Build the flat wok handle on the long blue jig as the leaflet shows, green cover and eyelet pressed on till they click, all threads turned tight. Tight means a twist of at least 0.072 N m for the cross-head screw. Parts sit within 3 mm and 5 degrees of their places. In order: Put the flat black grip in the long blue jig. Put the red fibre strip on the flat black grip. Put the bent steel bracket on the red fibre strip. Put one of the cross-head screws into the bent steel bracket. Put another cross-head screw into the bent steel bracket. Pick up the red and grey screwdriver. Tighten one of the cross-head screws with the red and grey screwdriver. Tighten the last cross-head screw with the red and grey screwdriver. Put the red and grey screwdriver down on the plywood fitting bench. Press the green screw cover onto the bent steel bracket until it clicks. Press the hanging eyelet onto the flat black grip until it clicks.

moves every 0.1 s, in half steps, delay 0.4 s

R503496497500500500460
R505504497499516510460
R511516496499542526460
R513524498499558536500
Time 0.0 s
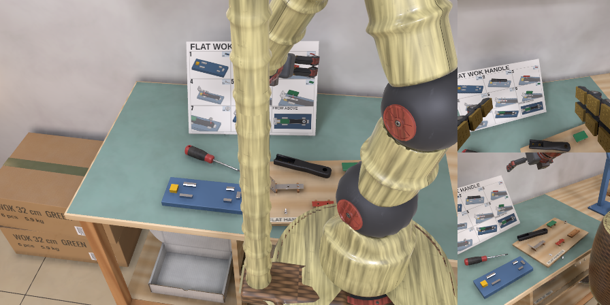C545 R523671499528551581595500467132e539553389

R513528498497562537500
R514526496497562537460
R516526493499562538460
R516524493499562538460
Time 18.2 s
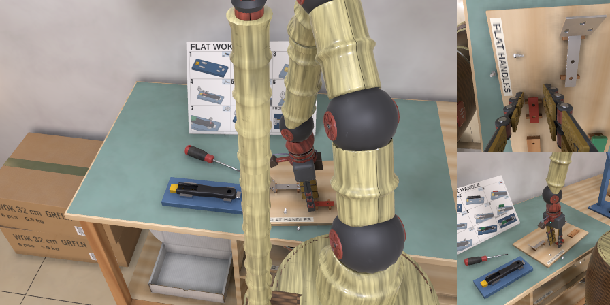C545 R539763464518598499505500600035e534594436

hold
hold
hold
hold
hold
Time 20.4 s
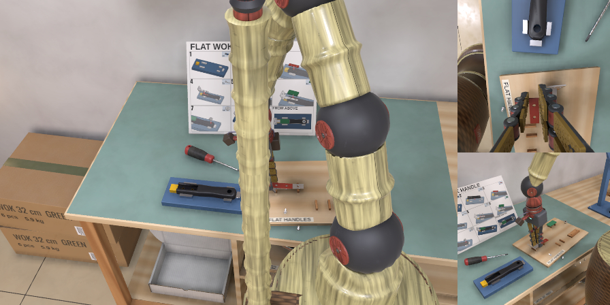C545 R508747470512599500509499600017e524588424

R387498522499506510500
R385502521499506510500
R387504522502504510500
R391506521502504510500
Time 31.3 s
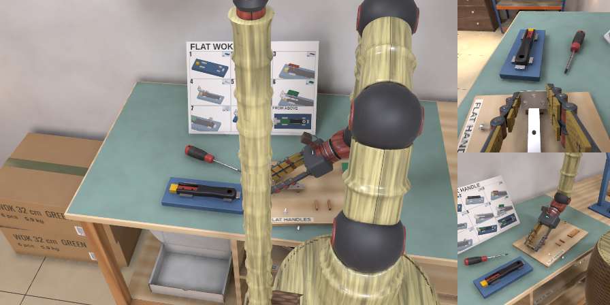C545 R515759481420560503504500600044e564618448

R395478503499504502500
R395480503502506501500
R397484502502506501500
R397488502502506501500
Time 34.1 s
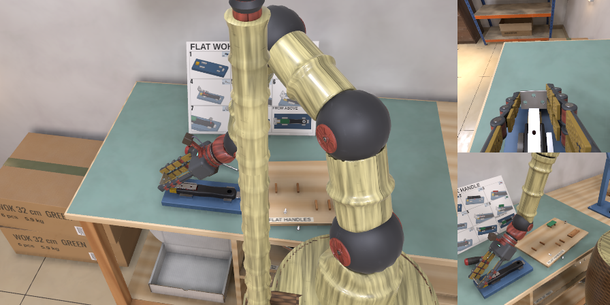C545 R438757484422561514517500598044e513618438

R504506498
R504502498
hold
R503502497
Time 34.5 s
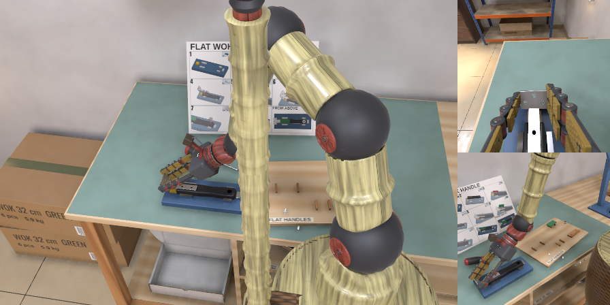C545 R439758484422561514517500599044e513620439

hold
hold
hold
R505502497
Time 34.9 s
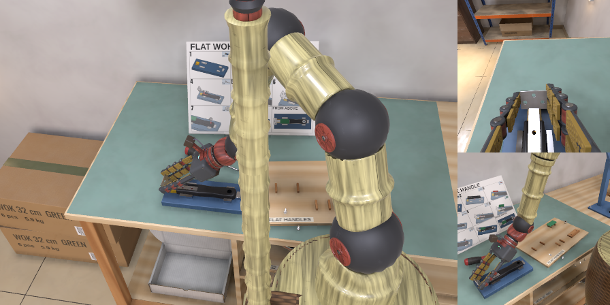C545 R439759484422561514517500598044e513620439

hold
hold
hold
R504502495500500500512
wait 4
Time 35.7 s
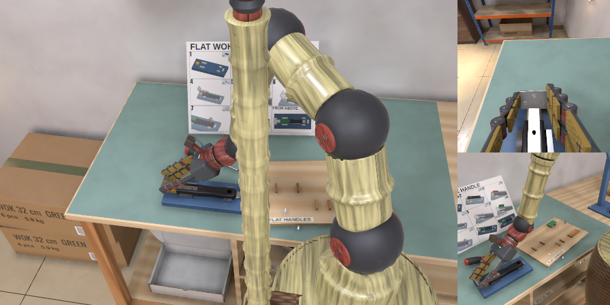C545 R439759484421560514517500598044e513620440

R501498498
hold
hold
hold
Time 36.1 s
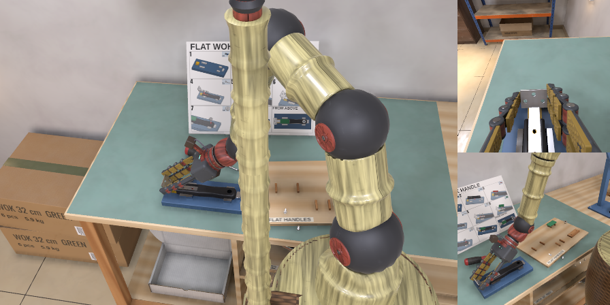C545 R439760483422561514517500598049e513620440

hold
R501464498500500500462
R508434496501496498500
R534432487508484491500
R563454475513468482500
R590472468518452473500
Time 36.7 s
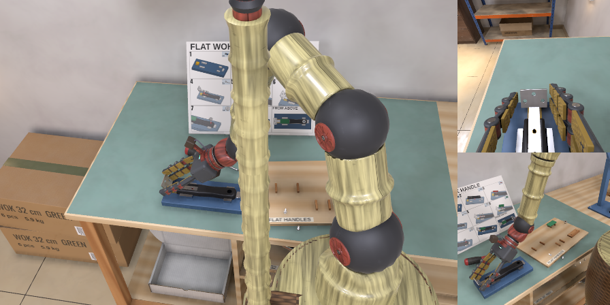C545 R439759483422561514517500598056e513619438

R606482464521442468500
R614490461523440467500
R616492459523440467500
R617498458523438464500
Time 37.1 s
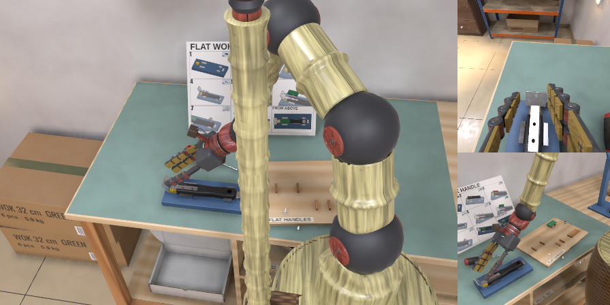C545 R446748481425565508506494600045e519609434

R616504459523438464500
R614510461523440464500
R614516461523440464500
R617520460523440464500
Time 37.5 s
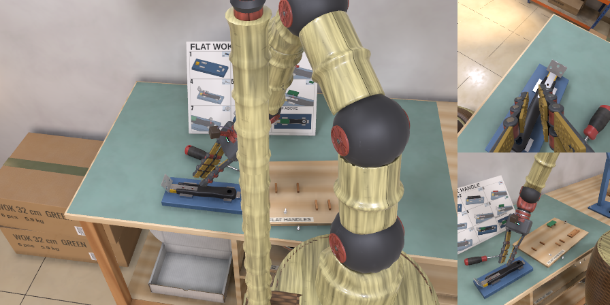C545 R473745472445583491456480587018e530597427

R616524462523440464500
R610528462524442465500
R599532466521448468500
R565538476514464478500
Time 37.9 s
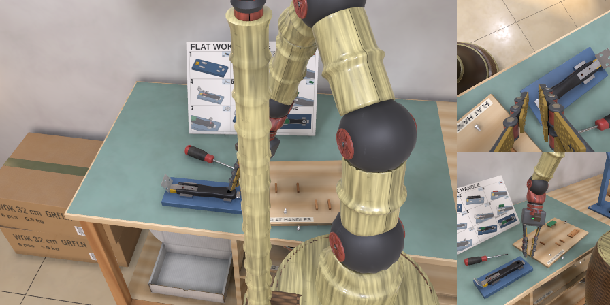C545 R498749464472595489419483556018e534592421

R532544487506482487500
R511530493
R503510497500498497500
hold
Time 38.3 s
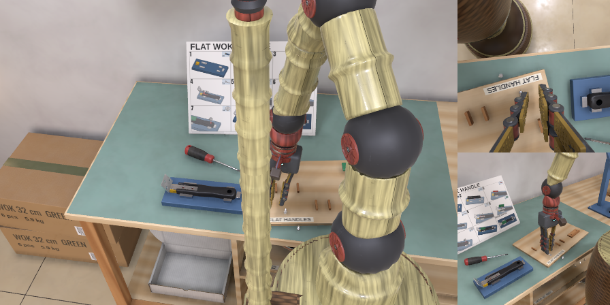C545 R518754458494600498402495522018e535590418

R503496497
hold
hold
R503498500
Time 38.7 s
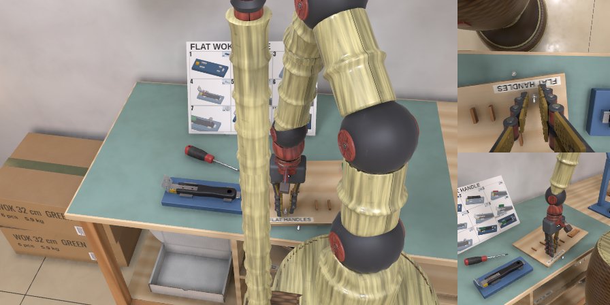C545 R522761457500600500401500513018e533593423

R503498500
hold
hold
R498506499503506500500
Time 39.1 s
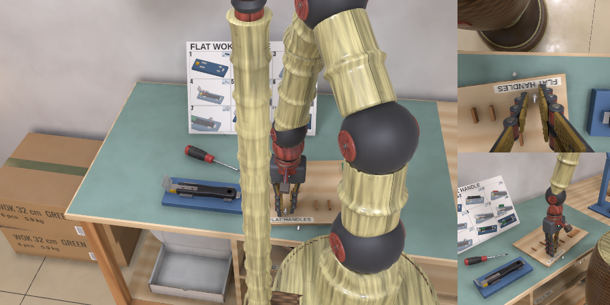C545 R522761457500600500401500513018e533593423

R495516496503514500500
R495520496
R500518497
hold
R503504497
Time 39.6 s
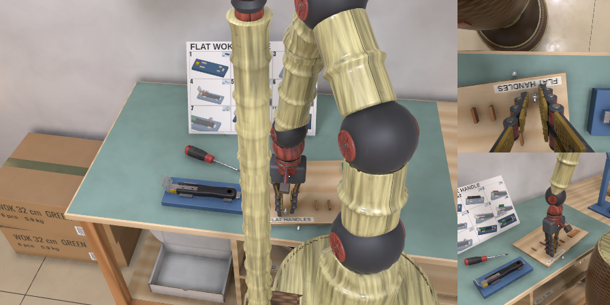C545 R522761457500600500401500515018e533594423

hold
hold
R503500497500500500491
R503498497
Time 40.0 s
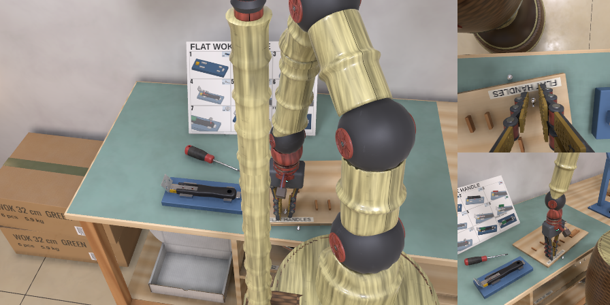C545 R521765457500600501402500519018e531596426

R503496497
hold
R501496498503502500496
hold
